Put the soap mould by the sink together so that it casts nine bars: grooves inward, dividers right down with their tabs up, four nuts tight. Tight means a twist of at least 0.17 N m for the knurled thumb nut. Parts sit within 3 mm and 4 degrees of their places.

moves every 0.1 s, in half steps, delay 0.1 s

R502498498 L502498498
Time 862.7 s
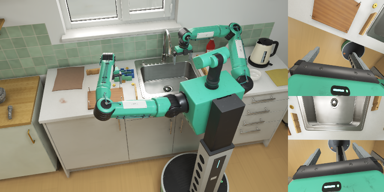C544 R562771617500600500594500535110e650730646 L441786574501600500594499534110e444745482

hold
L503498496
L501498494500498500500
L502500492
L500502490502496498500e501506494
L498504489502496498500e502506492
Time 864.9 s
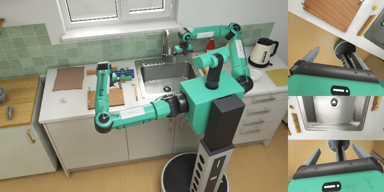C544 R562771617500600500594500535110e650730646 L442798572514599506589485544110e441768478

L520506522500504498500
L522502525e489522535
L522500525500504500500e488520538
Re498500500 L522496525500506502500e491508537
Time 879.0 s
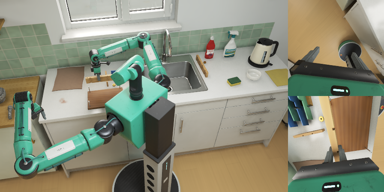C544 R408816627500600500517500401018e496749654 L335791495500600500566500575110e359765410

R504500493
hold
hold
hold
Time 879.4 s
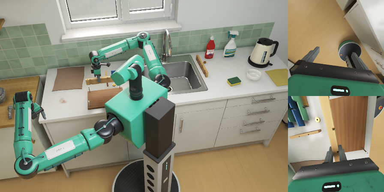C544 R408817624500600500517500401018e496749654 L335791495500600500566500575110e359765410

R504506503
R501516506500502500500
R498528512
R497532514
R498528510
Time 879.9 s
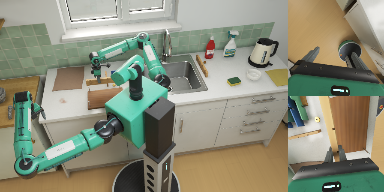C544 R408820625500600500516500401018e495751654 L335791495500600500566500575110e359765410

R501518506
R504510503
R504510501
R504512501
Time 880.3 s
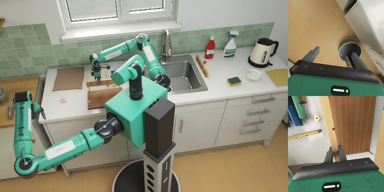C544 R407825627500600500516500401018e495753655 L335791495500600500566500575110e359765410

R502512500
R502510500
R502508498
hold
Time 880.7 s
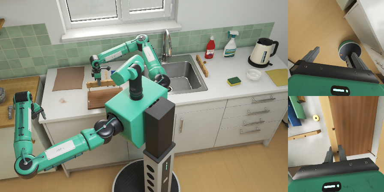C544 R407828627500600500516500401018e494755655 L335791495500600500566500575110e359765410

hold
R504498501
hold
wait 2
R502508500
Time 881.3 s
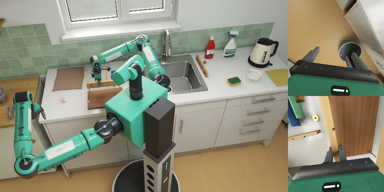C544 R407829627500600500516500401018e494755655 L335791495500600500566500575110e359765410

R504522501
R504534501
R504538499
R502538498
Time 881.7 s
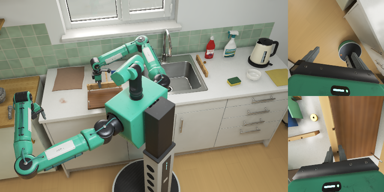C544 R407834627500600499516499401018e494758655 L335791495500600500566500575110e359765410

R502532500
R504524501
R504514501
R504506501
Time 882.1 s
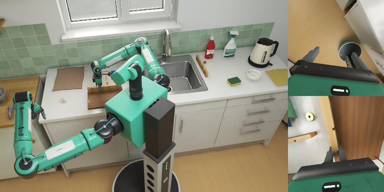C544 R407841627500600500516500401018e492761655 L335791495500600500566500575110e359765410

hold
hold
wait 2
R504504501500500500516
hold
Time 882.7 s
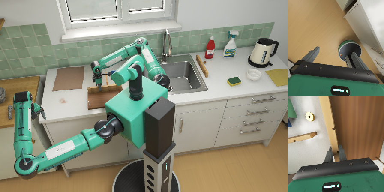C544 R407841627500600500516500401018e492761655 L335791495500600500566500575110e359765410

hold
hold
R502490498
R502476498e500484498
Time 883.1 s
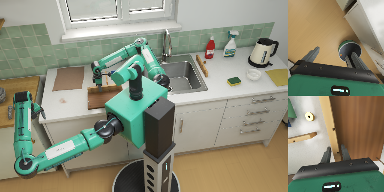C544 R407842627500600500516500401034e492762655 L335791495500600500566500575110e359765410

R502456500
R502438500
R502432500
R502430500
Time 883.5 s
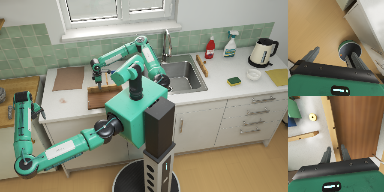C544 R407832627500600500516500401034e494756655 L335791495500600500566500575110e359765410

R502442500
R502458500
R504476501
hold
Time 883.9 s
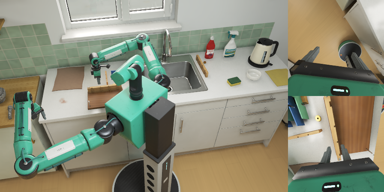C544 R407821627500600500516500401034e495752655 L335791495500600500566500575110e359765410

hold
hold
hold
B500499499
B495493493
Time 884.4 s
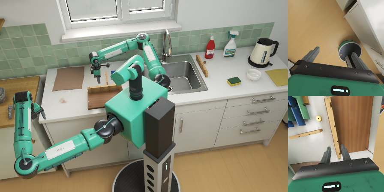C544 R407821627500600500516500401034e495752655 L335791495500600500566500575110e359765410

B487481483
B479468472
B473459463
B469455459
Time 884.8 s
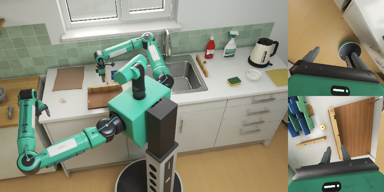C544 R420821633501600500511500401034e511752657 L342791504501600500569499572110e363765419

R502498498 B470456461
B475463467
B483474476
B492489488
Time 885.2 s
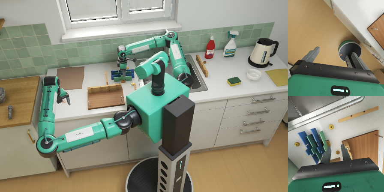C544 R458820646500600500500500400034e548752659 L367790528500600500577500564110e376765439

hold
hold
hold
hold
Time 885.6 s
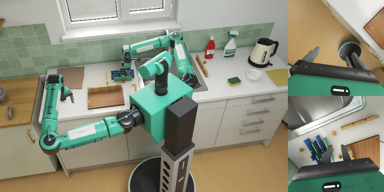C544 R463821647500600500498500400034e555752659 L369791531500600500578500563110e378765442

hold
hold
hold
hold
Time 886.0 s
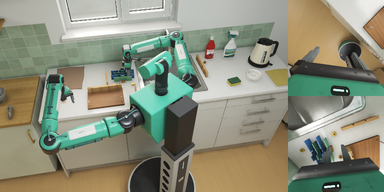C544 R464820647500600500498500400034e555752659 L370790531500600500578500562110e378765442

hold
hold
R527498497500492500500
R554498494500484500500
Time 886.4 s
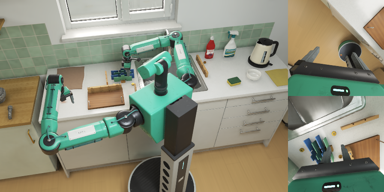C544 R463821647500600500498500400034e555752659 L369791531500600500578500563110e378765442

R584498490500476500500
R602498488500472502500
R613498486498468502500
R615498486498466500500
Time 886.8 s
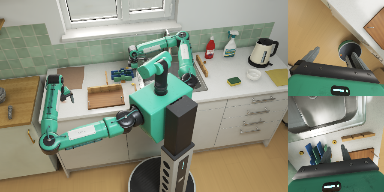C544 R478821646500600500514500401034e570753660 L369791531500600500578500563110e378765442

R613498488500466498500e605510484
R611498487500468500500e607510476
R613498486498468500500
R613498486498466498500
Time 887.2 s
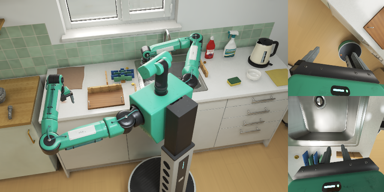C544 R502821643499600500537501407034e594755656 L369791531500600500578500563110e378765442

R612500489500466498500
R611498493500466500500
R613498498498466500500
R613498504498466500500
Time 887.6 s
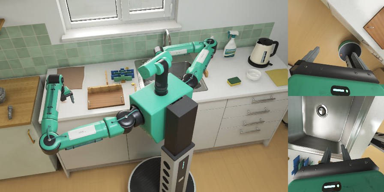C544 R525821641499600500559501419034e618763647 L370791531500600500578500563110e378765442

R609500513500466498500
R610500520500466498500
R609500528500466498500
R607500535498466500500
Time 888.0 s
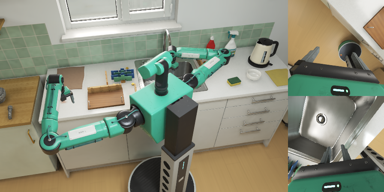C544 R548821643499600500577501436034e640773629 L370791531500600500578500563110e378765442

R604498543498468500500e550546424
R600498550500468498500e539542434
R597500558502468498500e527534446
R594500563500468498500e520520459
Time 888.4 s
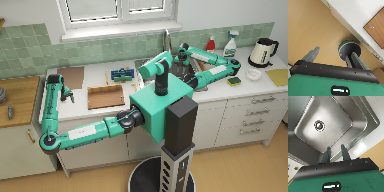C544 R570821652499600500590501457034e652783612 L370791531500600500578500563110e378765442

R591498567500470498500e514510472
R590500571500470498500e507508483
R588498570500470498500e504506491
R586498570500470500500e500500498
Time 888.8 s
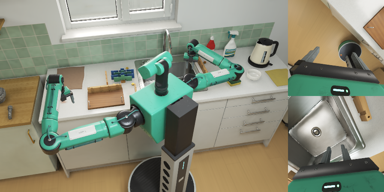C544 R591821668500600499598500481034e656787604 L370791531500600500578500563110e378765443

R588498570502472500500e500496502
R588498572502472498500e496496509
R586502570502470498500
R581508567500472498500
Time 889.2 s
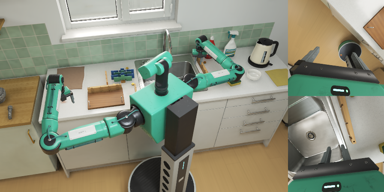C544 R607821680499600499600501499034e656787604 L370791531500600500578500563110e378765443

R563524551500480498500
R542540535502486498500
R523544517e500502500
R509536506e500502500
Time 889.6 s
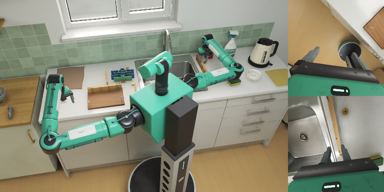C544 R620826691500600499599501516034e655785606 L370791531500600500578500563110e378765443

R502520500e500500500
Re500500500
hold
hold
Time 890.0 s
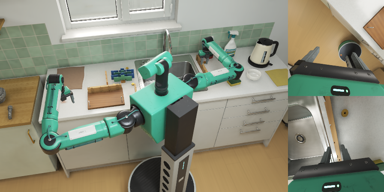C544 R622832692500600500599500516034e655785606 L370791531500600500578500563110e378765443

hold
R500498498500498500500
hold
R498498498500500500500
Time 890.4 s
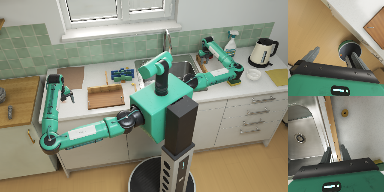C544 R622832692500600500599500517034e655785606 L370791531500600500578500563110e378765443

hold
R500498498
hold
R502506502
R501516506
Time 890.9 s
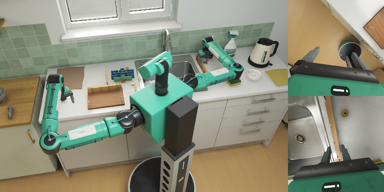C544 R621832693500600500599500517034e655785606 L370791531500600500578500563110e378765443

R501530506
R501540506
R502544502
R500538498e497506504
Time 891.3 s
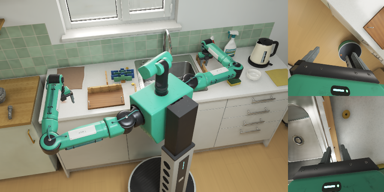C544 R621839694500600500599500517034e655784607 L370791531500600500578500563110e378765443

R501530496
R500518498
R501508496
hold
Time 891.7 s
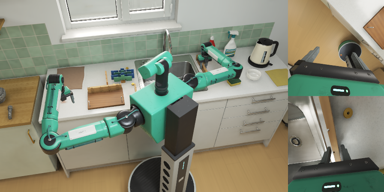C544 R622845694500600500599500517034e655785608 L370791531500600500578500563110e378765443

R500498498
R500498498500500500466
R500498498
hold
hold
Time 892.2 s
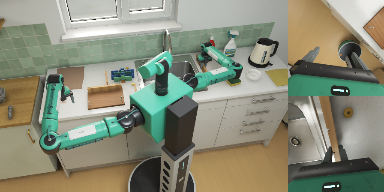C544 R621845694500600500599500517018e655785607 L370791531500600500578500563110e378765443

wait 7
R498496498
hold
hold
hold
R500474498
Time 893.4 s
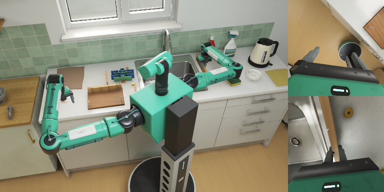C544 R621845694500600500599500517018e655785608 L370791531500600500578500563110e378765443

R500450498
R500428498
R500416498
R496408497e494502511
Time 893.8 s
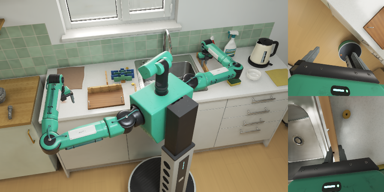C544 R621837694500600500599500517018e655784607 L370791531500600500578500563110e378765443

R491412492500502500500
R470430476500506500500
R448450455500512500500
R429472437500516500500e504510491
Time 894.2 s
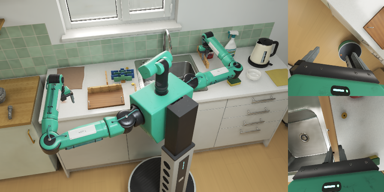C544 R617819691500600500599500514018e654784608 L370791531500600500578500563110e378765442

R419488427500520500500e504514489
R413496426500520502500
R413498426500520502500
R413500426500520502500
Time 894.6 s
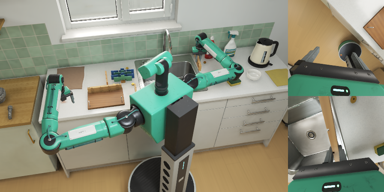C544 R603816679501600500600499501018e655786606 L370790531500600500578500563110e378765443

R413498424500520502500e496502507
R413498424500520502500e488498520
R413498426500520502500e487490526
R412498428498520502500e480482537
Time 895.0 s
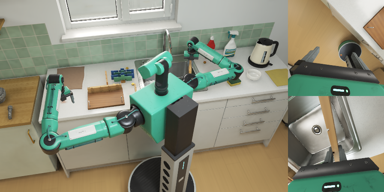C544 R584816663500600500599500487018e655786607 L370791531500600500578500563110e378765443

R412498430500520502500
R408498431500520500500
R405498432500520502500
R405498436500520502500
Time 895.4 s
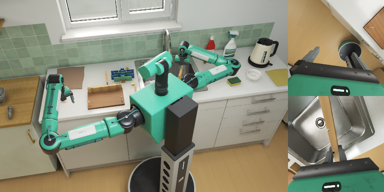C544 R566816649501600500596499472018e650781616 L370791531500600500578500563110e378765443

R404498438500522502500
R404498440500522502500
R401500442500522502500e410442584
R399500445500522500500
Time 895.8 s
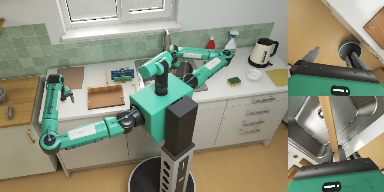C544 R546816636500600500591500458018e638772632 L370791531500600500578500563110e378765443

R400498450500522500500
R397498451498522502500
R397498453500522502500e368448562
R395500453500522502500e359450552
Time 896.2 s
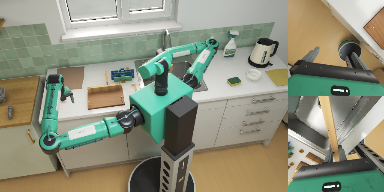C544 R525816626501600500583499444018e614759648 L370791531500600500578500563110e378765442

R397500455500522502500e360456538
R396498457500522502500
R394498457500522502500
R394498457500522502500
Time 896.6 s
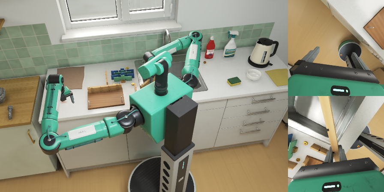C544 R502816617501600500572499431018e585750657 L370791531500600500578500563110e378765442

R396500457500522502500e368478498
R396500457502522502500e368478488
R396500457502522500500e371484481
R396500457500522500500e378492476
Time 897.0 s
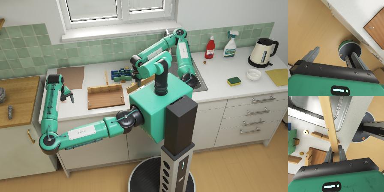C544 R480816608500600500561500420018e557745657 L369791531500600500578500563110e378765442

R396498457500522502500e386494469
R396498457500522502500e391496464
R396500457500522502500e394500459
R396500457502522502500
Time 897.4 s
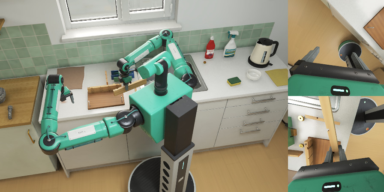C544 R458816599501600500547499412018e533743651 L369791531500600500578500563110e378765442

R396498459502522502500
R396498457500522502500
R398498458500522502500
R400498460502522502500
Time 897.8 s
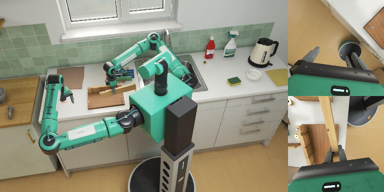C544 R433817588501600500530499405018e507745638 L369791531500600500578500563110e378765442

R405498463502520502500
R428498472500516502500
R455498481500512502500
R479498492
